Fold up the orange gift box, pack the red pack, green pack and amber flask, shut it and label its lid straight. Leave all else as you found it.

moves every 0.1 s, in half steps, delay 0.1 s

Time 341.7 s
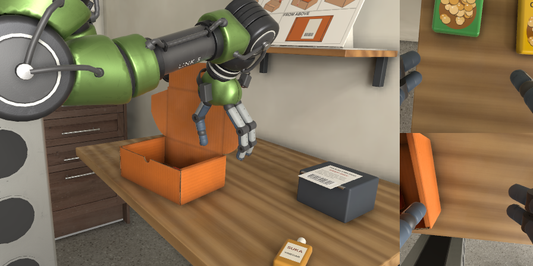C515 R511548409512598512573500432086t500448646i512551647m488551647e449507339 L499566553536589528558503418094t500556645i512445647m488445647e426513477

L584506587506504495500
L554502555
L525500526
L505498506
hold
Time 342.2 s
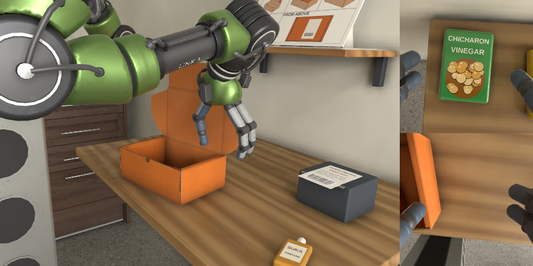C515 R511548410512599512573500432086t500448646i512551647m488551647e449507339 L514568568539587530556504417094t500556645i512445647m488445647e438501494

hold
hold
hold
L510524506t500496500i500503500m500504500
L520548512500502500500t500495500i500504500
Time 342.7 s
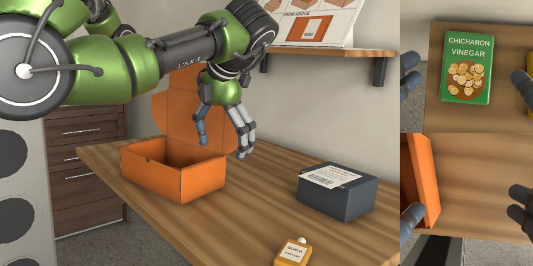C515 R511548409512599512573500432086t500448646i512551647m488551647e449507339 L514568569540587531556504417094t500556645i512445647m488445647e438500494

L521562514i500504500m500504500
L516556510t500497500
L506538503t500499500
Li500501500m500501500
hold
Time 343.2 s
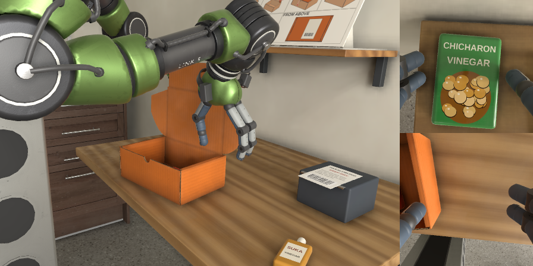C515 R511548409512599512573500432086t500448646i512551647m488551647e449507339 L517577571540587530555503417085t500551645i512449647m488449647e444491503

hold
hold
hold
Lt500496500i500504500m500504500
Lt500495500m500505500
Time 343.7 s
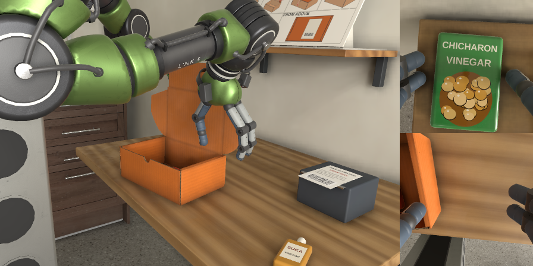C515 R510548409512598512573500432086t500448646i512551647m488551647e449507339 L517578571540587530555504417084t500551645i512450647m488449647e445490503

Lt500495500i500504500m500505500
L500498496500500500500t500495500i500505500m500505500
Lt500495500i500505500m500506500
Lt500495500i500505500
Lt500495500i500505500m500506500
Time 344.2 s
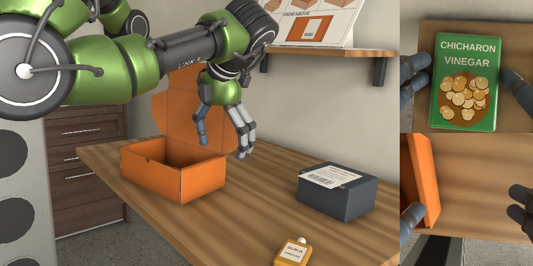C515 R510548409512599512573500432086t500448646i512551647m488551647e449507339 L517578571539587531555504417071t500543645i512457647m488454646e444490503

Lt500495500i500505500m500506500
Lt500501500i500500499
Lt500501500m500501501
Lt500496500i500503500m500502501
Lt500491499i500505500m500505500
L498494496t500489499i500507500m500507500
L495470496i500507500
L493446495t500491499i500508500m500509499
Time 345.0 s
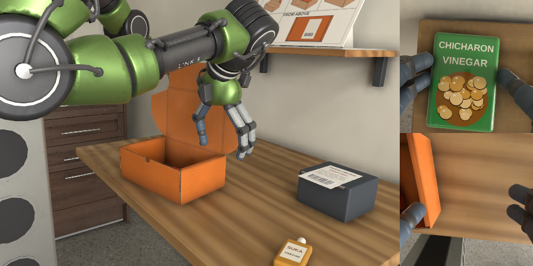C515 R510548409512598512573500432086t500448646i512551647m488551647e449507339 L517578571539587531555504417065t500539645i512458646m488457647e444490503

L493444495m500510499
Lt500491499m500512499
hold
hold
hold
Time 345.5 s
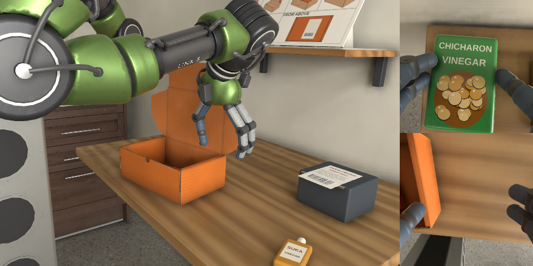C515 R510548409512598512573500432086t500448646i512551647m488551647e449507339 L516571570540587530555504417062t500538645i512462647m488456647e441497498

hold
L459482483500498500500
L419468466500496500500
L384458450
L373452442500494500500
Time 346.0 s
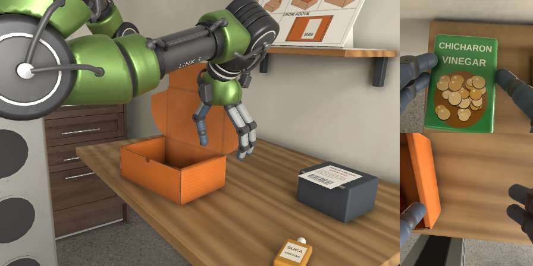C515 R511548409512599512573500432086t500448646i512551647m488551647e449507339 L513569569539587531556504417062t500538645i512462647m488456647e437501494

L375454434502494504500
L384460425503494505500
L393466412503494510500
L403472400505494513500
L409476387505492518500
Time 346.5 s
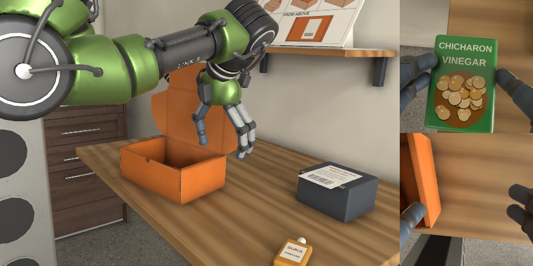C515 R510548409512599512573500432086t500448646i512551647m488551647e449507339 L489561556536587533559506419062t500538645i512462647m488456647e422515474

L415482380507492521500
L419484375507492521500
L421484374507492521500
L423484373507492521500
L423484373507492521500
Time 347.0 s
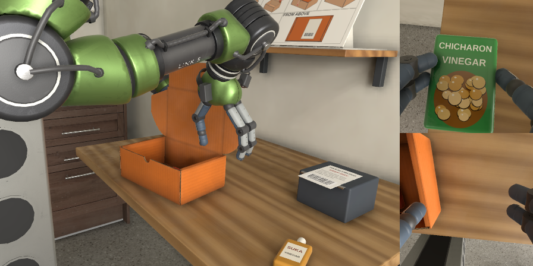C515 R510548409512599512573500432086t500448646i512551647m488551647e449507339 L472558534523589538561517423062t500538645i512462647m488456647e411520450

L423486373507492521500
L420486373507494521500
L421486374508494523500
L421486374508492523500
L424486375507492521500
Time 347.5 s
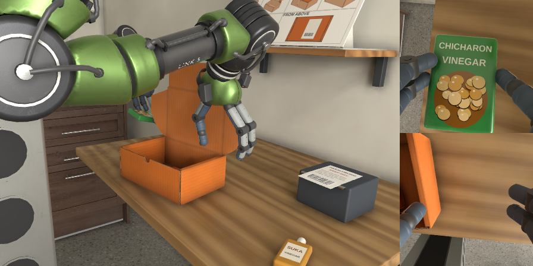C515 R510548409512599512573500432086t500448646i512551647m488551647e449507339 L457555510509590544562530427062t500538645i512462647m488456647e397518427

L425486374507492521500
L439486379504494516500
L459488382504494512500
L487490389501494502500
L519492393498496492500
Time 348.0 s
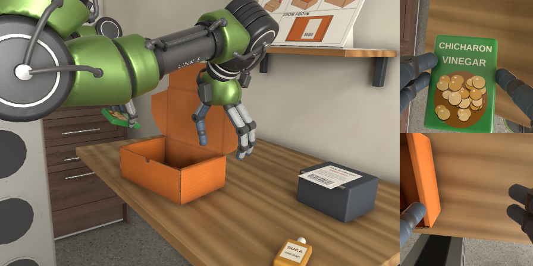C515 R510548409512598513573500432086t500448646i512551647m488551647e449507339 L444552486495588547561541432062t500538645i512462647m488456647e374509412

L554494400494496480500
L581496404492498472500
L600498407491500466500
L609498407490500464500
L614498407489500463500
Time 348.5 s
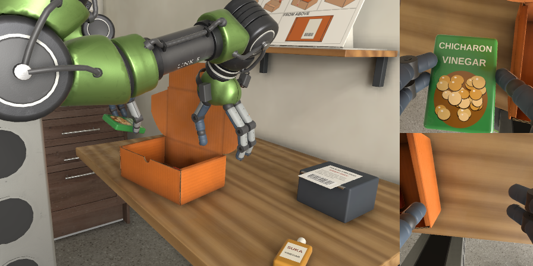C515 R510548409512598513573500432086t500448646i512551647m488551647e449507339 L453551466503589546567532433062t500538645i512462647m488456647e357505431

L614498407489500463500
L609504411490500464500
L600514419492500468500
L580536438493500474500
L559560458494500480500
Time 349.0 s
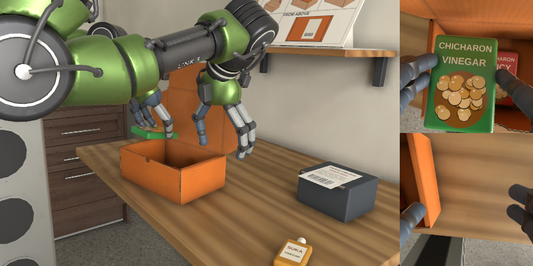C515 R510548409512598513573500432086t500448646i512551647m488551647e449507339 L475552449524588541572512432062t500538645i512462647m488456647e364510451

L538584478
L521598493
L512592501
L505578504
L502550504
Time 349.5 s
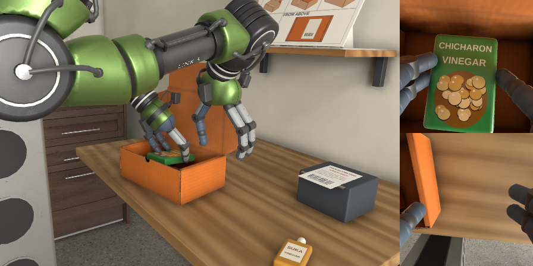C515 R510548409512598513573500432086t500448646i512551647m488551647e449507339 L483566444531587539573505432062t500538645i512462647m488456647e369512453

L501528502
hold
L500504500
hold
hold
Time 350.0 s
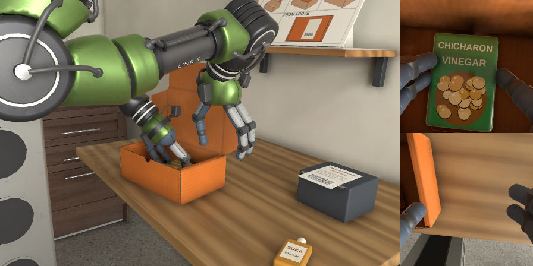C515 R510548409512598513573500432086t500448646i512551647m488551647e449507339 L484572445532586539573504432062t500538645i512462646m488456647e370512452

L500500500500500500500
hold
hold
hold
L500500500500500500500
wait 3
R483504511509500495500 Lt500494499i500503499m500508499
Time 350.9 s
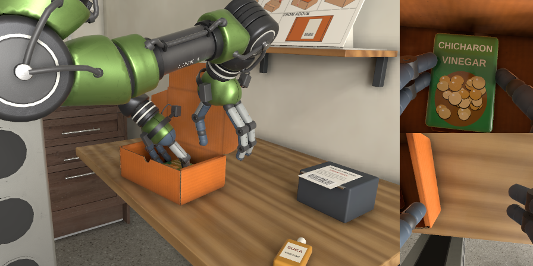C515 R510548409512598513573500432086t500448646i512551647m488551647e449507339 L484572445532586540573505432062t500538645i512462646m488456647e370512452

R468506521518500491500 L500502500497500499500t500498500i500501500m500502500
R453508531525498487500 Lt500501500i500499500m500499500
R450506530528498485500 L499494498t500502500i500497500m500498500
R462504522 L491458491t500503500i500496500m500497500
L483420484t500505500i500494500m500496500
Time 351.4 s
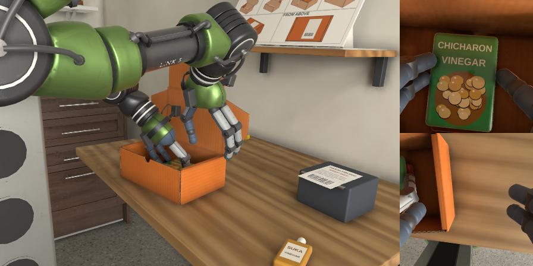C515 R504549414518595524574503432086t500448646i512551647m488551647e447501328 L484572445532586539573504432066t500540645i512461646m488454647e370512452

L471390484498502501500t500510500i500490501m500492500
L460388492496500502500t500509500m500495500
R501500502502500499500 L443408516491500505500m500499500
L426436541487500505500m500502500
R500500500 L417462557485502506500
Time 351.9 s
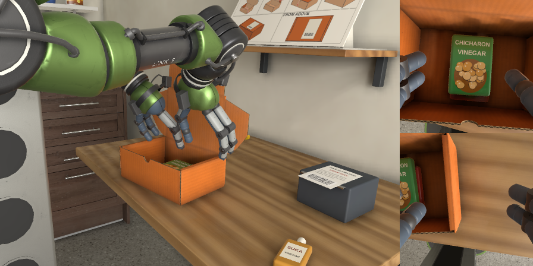C515 R502549415520594528574504433086t500448646i512551647m488551647e448498322 L477554444531588537573503431084t500550645i512451647m488448647e364509455

L417478561485502506500
L421486561485502506500
L429490559486500503500
L435492557486500503500
L437492553488502502500
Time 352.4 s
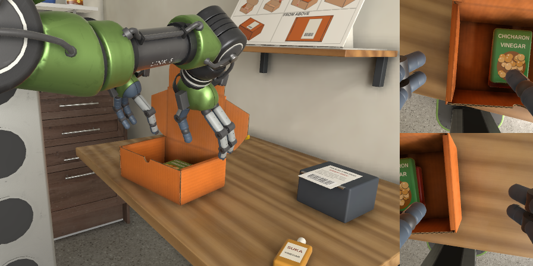C515 R502549415520594528574504433086t500448646i512551647m488551647e448498322 L461550455528592527572498431084t500551645i512450647m488450647e351500430

L452492543489502501500
L471494526
hold
L495500507
hold
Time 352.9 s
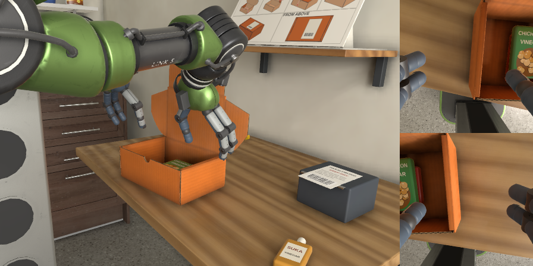C515 R502549415520594528574505433086t500448646i512551647m488551647e448498322 L453549461528594521571495430084t500551645i512450647m488450647e364498401

hold
hold
hold
B496500500
B486500500
B471500500
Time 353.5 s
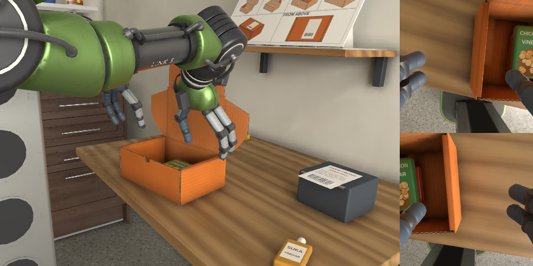C515 R502549415520594528574504433086t500448646i512551647m488551647e448498322 L453549461527594521571495430084t500551645i512450647m488450647e364498401

B458500500
B447500501
B441500501
B439499501
B443499500
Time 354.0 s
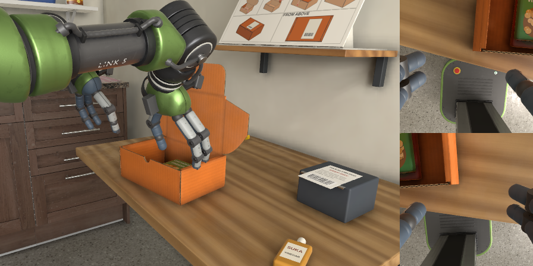C515 R487549399520594528574504433086t500448646i512551647m488551647e433498306 L438549445527594521572495430084t500551645i512450647m488450647e349498385

B450500500
B461500500
B474500501
B488500500
hold
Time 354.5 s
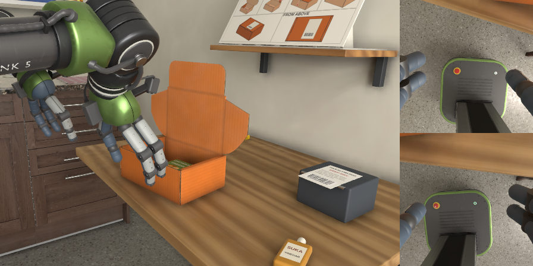C515 R471549381520594529574504433086t500448646i512551647m488551647e418498289 L421549428528594522572495430084t500551645i512450647m488450647e334498368

hold
hold
hold
hold
hold
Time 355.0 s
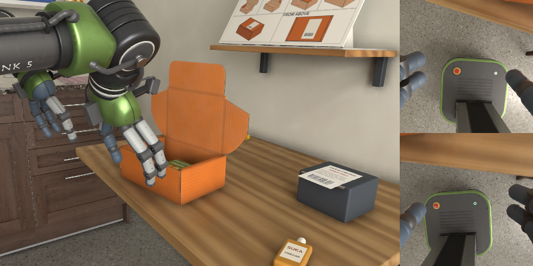C515 R471549382520594528574504433086t500448646i512551647m488551647e417498289 L422549428527594521572495430084t500551645i512450647m488450647e333498367

hold
hold
hold
hold
hold
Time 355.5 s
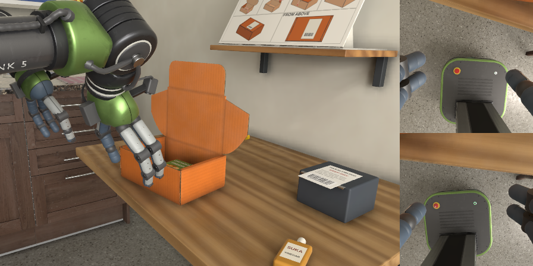C515 R471549381520594528574504433086t500448646i512551647m488551647e417498289 L422549428527594521572495430084t500551645i512450647m488450647e333498367

Re500490500 Le500490500
R500502500e500482500 L500502500e500482500
Re500472500 Le500472500
Re500466500 Le500466500
Re501462502 Le501462502
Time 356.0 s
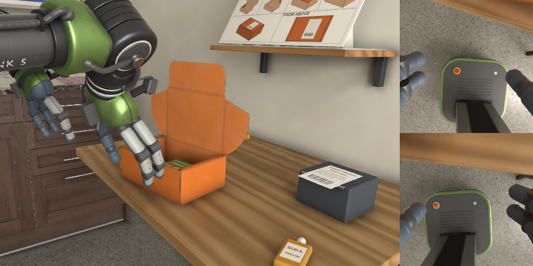C515 R471549381520594528574504433086t500448646i512551647m488551647e417496289 L422549428528594521572495430084t500551645i512450647m488450647e333496367

Re501458502 Le501458502
Re502454504 Le504454503
Re505450504 Le505450504
Re505448504 Le505448504
Re505448506 Le505448506
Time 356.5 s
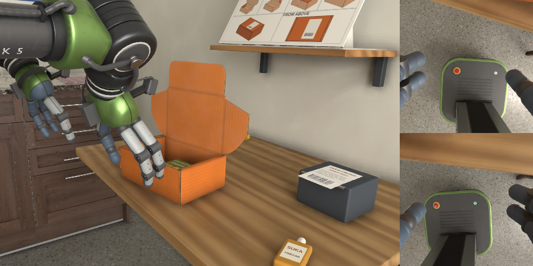C515 R471549381520594528574505433086t500448646i512551647m488551647e417488289 L422549428527594521572495430084t500551645i512450647m488450647e333488368

Re505448506 Le505450506
Re506450508 Le506450508
Re506450508 Le508450507
Re507450510 Le509450509
Re507450510 Le509450509
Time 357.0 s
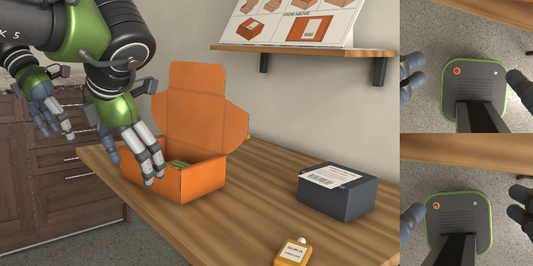C515 R471549381520594528574505433086t500448646i512551647m488551647e418478290 L422549428527594521572495430084t500551645i512450647m488450647e335478369

Re510454511 Le509454509
Re509458509 Le509458509
R500498500e506464508 L501498502e508464507
Re506470508 Le506470508
Re505476506 Le505476506
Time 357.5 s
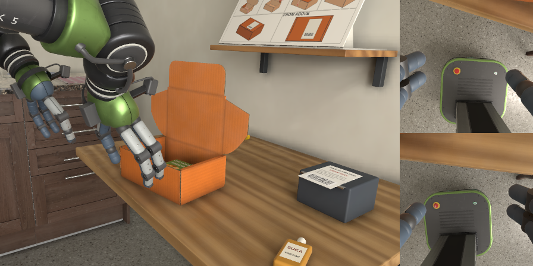C515 R471549381520594528574505433086t500448646i512551647m488551647e420469292 L422549428528594521572495430084t500551645i512450647m488450647e336469371

hold
L500498500
hold
hold
R543500518498498501500t500501500i500498500m500499500 L518496543501500497500t500501500i500499500m500499500
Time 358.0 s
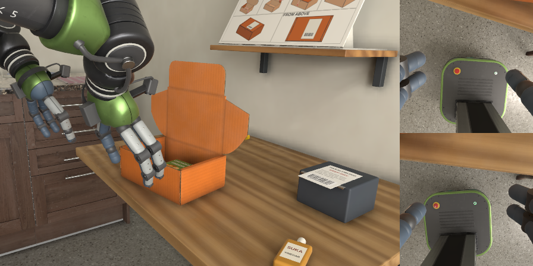C515 R471549381520594528574504433086t500448646i512551647m488551647e421466293 L422549428527594521572495430084t500551645i512450647m488450647e337466371

R586502534495494503500t500509500i500495500m500496500 L534492586499502494500
R624504548493492504500 L548488626500502491500t500501500
R640506553489492506500t500504500i500495500m500496500 L554488643498504492500
R646506555489492506500t500503500i500495500m500496500 L557488648500504491500
R645506553488492504500m500496500 L556486647500504491500
